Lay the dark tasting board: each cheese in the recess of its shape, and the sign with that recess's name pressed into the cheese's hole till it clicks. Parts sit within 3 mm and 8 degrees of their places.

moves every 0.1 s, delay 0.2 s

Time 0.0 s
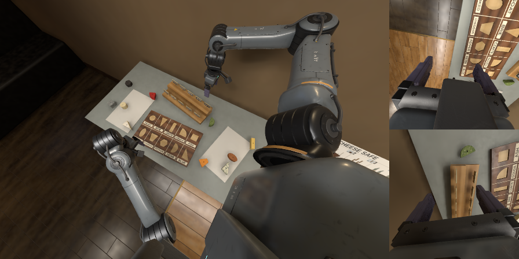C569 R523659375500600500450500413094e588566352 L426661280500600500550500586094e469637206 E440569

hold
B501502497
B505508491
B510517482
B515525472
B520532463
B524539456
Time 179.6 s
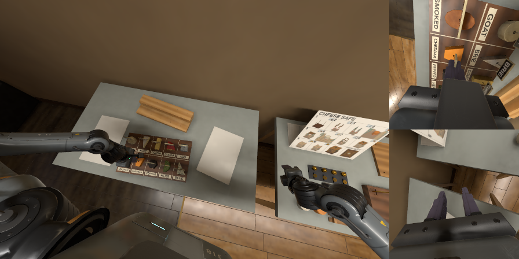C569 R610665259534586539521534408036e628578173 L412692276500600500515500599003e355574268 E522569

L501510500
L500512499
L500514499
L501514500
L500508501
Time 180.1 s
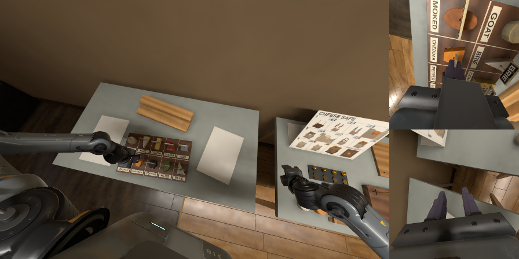C569 R609665259534586539521534408036e628578173 L412698275500600500515500599003e356576270 E522569

hold
L500502500
L500500500
L500499500
hold
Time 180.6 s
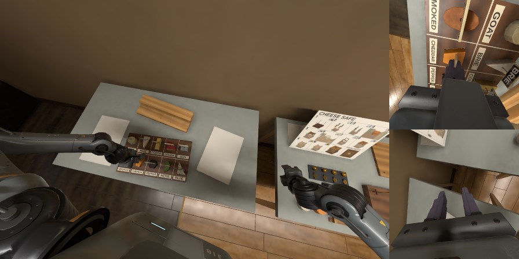C569 R609665259534586539521534408036e628578173 L412698276501600500515500599003e356576270 E522569

hold
hold
L501500500499500500540
L500500500499500500540
L500499501500500500540
L500500500500500500540
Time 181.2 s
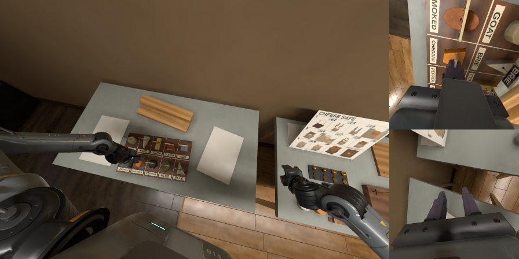C569 R610665259534586539521534408036e628578173 L412698275500600499515501599003e356577271 E522569

L500500500500500500540
L500500500500500500537
hold
hold
L499498500
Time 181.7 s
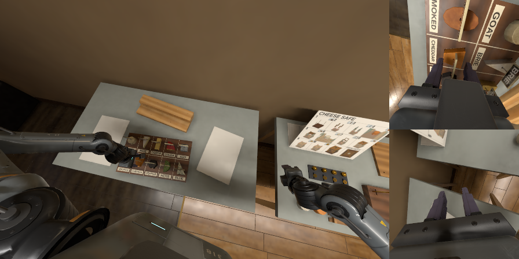C569 R610665259534586539521534408036e628578173 L412698276500600499515500599059e356577271 E522569

L496486500
L489473500500498500500
L473466499500490500500e480473456
L458465496500480500500
L452467491500474500500
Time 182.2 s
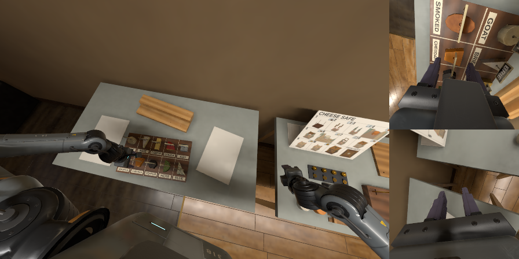C569 R610664259534586539521534408036e628578173 L406688276500600500508500600059e351569260 E522569

L452470489500474500500
L462475490500479500500e497478446
L472481491500486500500e501487460
L486490495500493500500
hold
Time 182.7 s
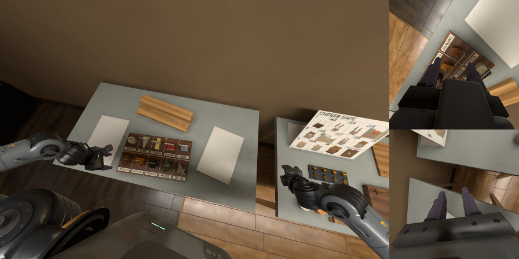C569 R609665259534586539521534408036e628578173 L384673271501600500468500595059e346555228 E522569

hold
hold
L499500500
hold
hold
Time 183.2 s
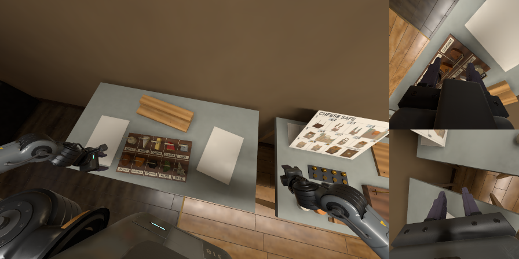C569 R610665259534586539521534408036e628578173 L383672270501600500466500594059e346554226 E522569

hold
hold
hold
hold
hold
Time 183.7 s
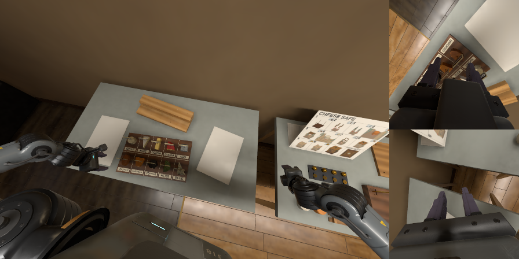C569 R610665259534586539521534408036e628578173 L383672270501600500466500594059e346554226 E522569

hold
hold
hold
hold
hold
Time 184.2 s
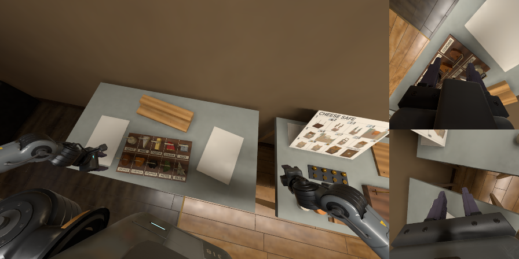C569 R610665259534586539521534408036e628578173 L383672270501600500466500594059e346554226 E522569

done
